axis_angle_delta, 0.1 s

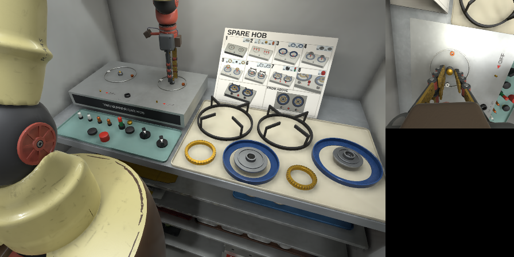R 703 -13 923, -1 1 -100, -100 -7 1, 26. Base. Camera -120 -295 1381, 73 17 -66, 22 -98 -1

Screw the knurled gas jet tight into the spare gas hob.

position: 0.0 0.0 0.0; rotation: 0.01 -0.02 1.00 28.5
base: 0.0 0.0 0.0
